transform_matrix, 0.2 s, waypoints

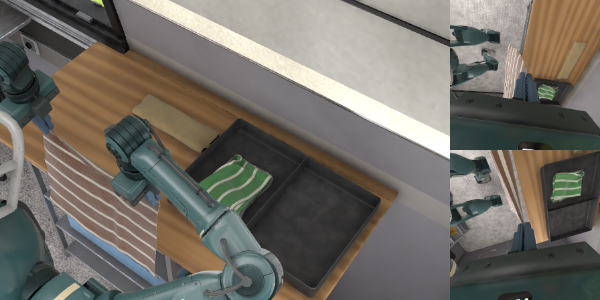R 331 -150 313, 16 0 -99, 99 -1 16, 2. L 330 148 316, 16 0 -99, 99 0 16, 2. Base. Camera -127 -669 1290, 50 38 -78, 60 -80 0
right matrix: 0.009 0.988 0.157 0.331 1.000 -0.010 0.003 -0.150 0.004 0.157 -0.988 0.313; gripper: 0.002
left matrix: 0.005 0.987 0.161 0.330 1.000 -0.005 -0.003 0.148 -0.002 0.161 -0.987 0.316; gripper: 0.002
base: 0.000 0.000 0.000

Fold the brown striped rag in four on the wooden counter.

right matrix: 0.010 0.999 0.036 0.321 1.000 -0.010 0.005 -0.150 0.005 0.036 -0.999 0.307; gripper: 0.000
left matrix: -0.002 0.999 0.042 0.320 1.000 0.002 0.001 0.148 0.000 0.042 -0.999 0.310; gripper: 0.000
